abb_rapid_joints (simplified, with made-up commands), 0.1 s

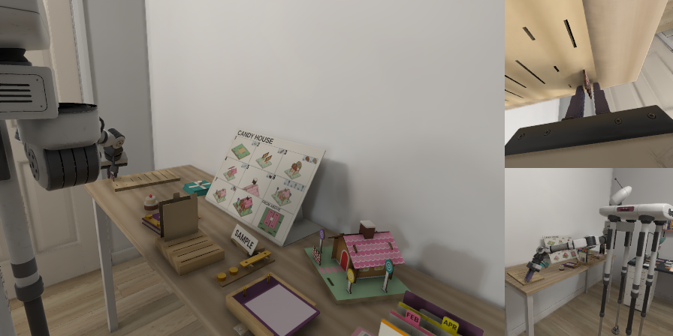R joints -106 92 109 64 109 56 -64, 389 742 857, -4 53 -85, -99 -10 -2, 17. Torso joints 651. Base. Camera 256 -681 1301, 50 82 -29, 86 -51 4
MoveAbsJ [-106.2,92.5,108.6,63.7,108.5,56.1,-64.3], v10, fine, tool0;
g_MoveTo 17.3;
Set_torso [650.5];
Set_base [0.0,0.0,0.0];

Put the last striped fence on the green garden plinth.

g_MoveTo 0.3;
Set_base [0.1,-0.1,0.0];
